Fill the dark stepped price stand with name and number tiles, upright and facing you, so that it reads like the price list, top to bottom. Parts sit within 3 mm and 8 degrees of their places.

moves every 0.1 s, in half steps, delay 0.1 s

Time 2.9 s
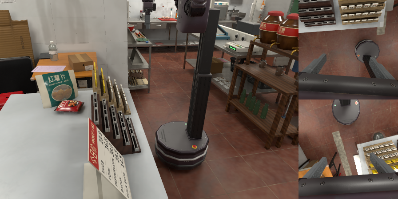C527 R496534691500600500507500400110e525467761 L497551579500600500493500600110e572473593

B502507502
B503511502
R502500496 B504515503
B505520505
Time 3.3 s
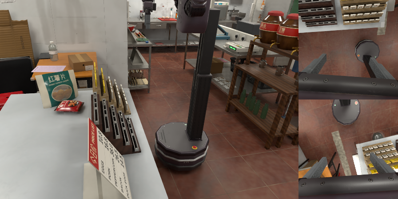C527 R495534687500600500508500400110e524467757 L497550576500600500492500600110e572473590

B507524506
B508527506
B508531507
B509535508
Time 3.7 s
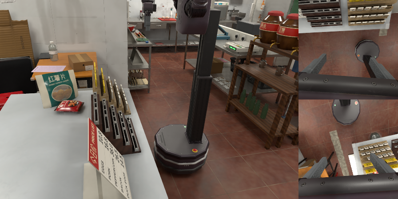C527 R493534673500600500510500400110e521467746 L497551562500600500490500600110e572473579

B510538508
B511541509
B511544510
B512546511
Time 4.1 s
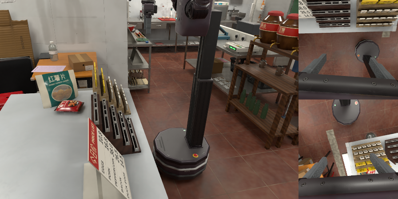C527 R491534653500600500512500401110e517467727 L497550542500600500488500599110e572473561

B513548511
B514551511
B514553512
B514555512
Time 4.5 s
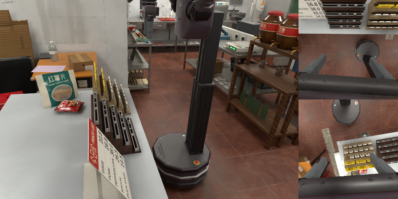C527 R488534627500600500516500401110e512467703 L499550516500600500484500599110e573473539

B514556513
B515556513
B515557513
B515558513
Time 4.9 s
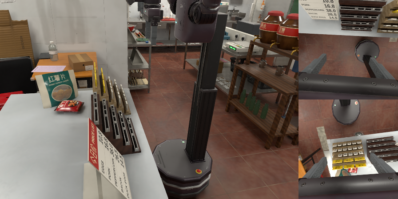C527 R487534597500600500520500402110e508467674 L502551487500600500480500598110e575473513

B515557513
B515556513
B515556513
B515556512
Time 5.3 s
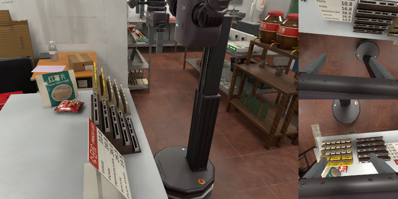C527 R487534567500600500524500403110e504467645 L506551458500600500476500597110e578473487

B514554512
B514553512
B513550512
B513548511
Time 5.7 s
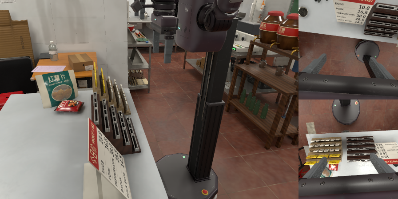C527 R487534539500600500527500404110e502467617 L511551430500600500473500596110e581473461

B512546510
B512544509
B511541509
B510537509
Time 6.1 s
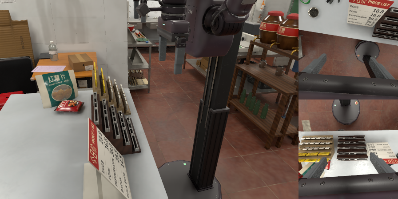C527 R489534515500600500530500405110e501467593 L516550407500600500470500595110e585473440

B509533508
B508530507
B507527506
B506523505
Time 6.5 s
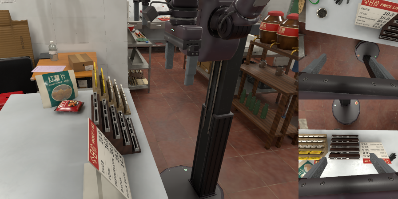C527 R490534499500600500533500405110e500467575 L519551392500600500468500595110e589473424

B505518504
B504514503
B503511502
B502507502
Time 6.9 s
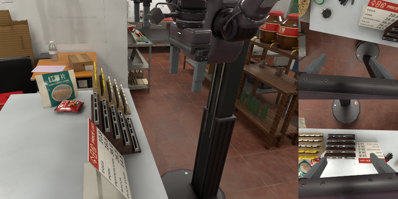C527 R491534489500600500534500406110e501467566 L522551382500600500466500594110e591473416

hold
hold
hold
hold
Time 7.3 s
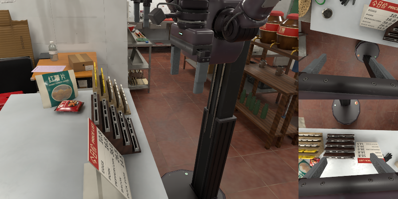C527 R491534488500600500534500406110e500467563 L522550381500600500466500594110e592473414

hold
hold
R497504510500498500460
R491510525500494500460e502498519
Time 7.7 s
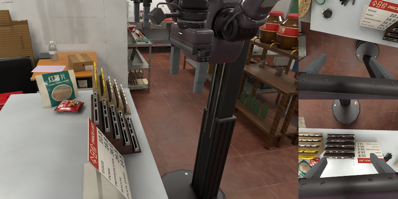C527 R491534488500600500534500406110e501467563 L522551381500600500466500594110e591473414

R484516538500490500460e510492533
R478520550498486501500e512490541
R472528562500482500460e501500550
R469534570500480500460e491512553
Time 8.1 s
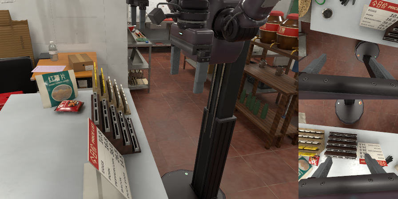C527 R487538496500600500543500410076e502466571 L522550381500600500466500594110e591473414

R462540578500476500460e487518561
R457542584500474500465e489520564
R457544587500474500500e494522563
R458544589500474500500e496524559
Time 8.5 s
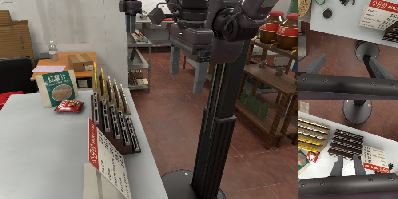C527 R478548513500600500559500419020e500469585 L522551381500600500466500594110e591473414

R458544589500472500500e494528558
R457544587501472502500e492534555
R455544589501474502500e495536552
R457544587501474502500e500532548
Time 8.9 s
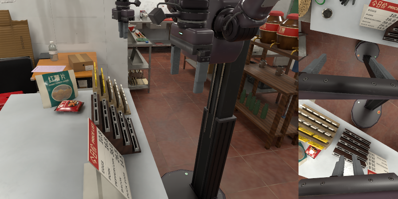C527 R468558532500600500575500434019e499476599 L522550381500600500466500594110e591473414

R455544589501472502500e503532546
R455544589501472502500e505532542
R457544587501474502500e499542541
R457544587501474502500e495548542
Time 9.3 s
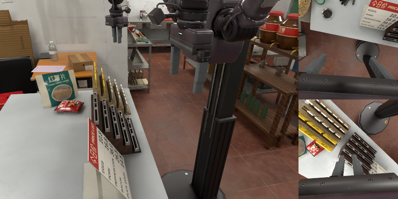C527 R457568552500600500587500451019e500484611 L522551381500600500466500594110e591473414

R455544589500474500500e497546535
R455544589500474500500e497548532
R457544587501472502500e496554531
R455544586501472502500e495554526
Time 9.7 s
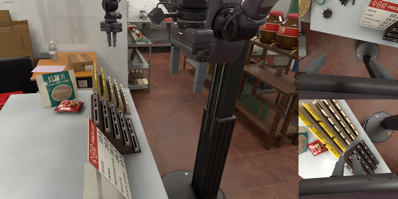C527 R448577568501600499594499467019e500496620 L522550381500600500466500594110e591473414

R454544587501474502500e496544518
R454542587501474502500e496532511
R455542586501474502500e492528506
R455542586501474502500e487526500
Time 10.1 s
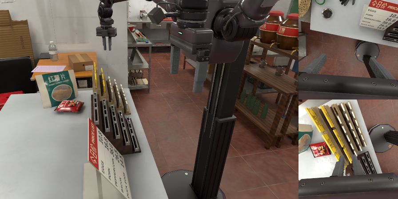C527 R437589590501600499600499491019e500506626 L522550381500600500466500594110e591473414

R454544587501472502500e483526495
R454546584500472503500e482528494
R456550580500474503500e476530488
R459558575501476502500e467534480
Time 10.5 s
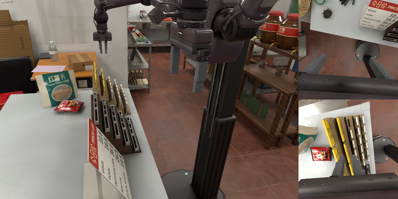C527 R427600609501600499599499512019e497513626 L522550381500600500466500594110e591473414

R467570561501482502500e468540479
R474582545500488503500e466550476
R484580522e473550478
R494572505
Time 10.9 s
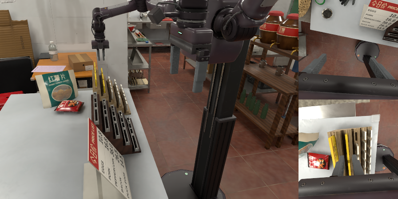C527 R420617622501600500597499524019e491522622 L522550381500600500466500594110e591473414

R500556497
R502540496
R502524496
R502512499e494514492
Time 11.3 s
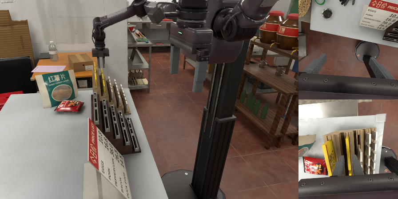C527 R420628622500600500597500524019e488528620 L522550381500600500466500594110e592473414

R502506499e498514494
hold
hold
hold
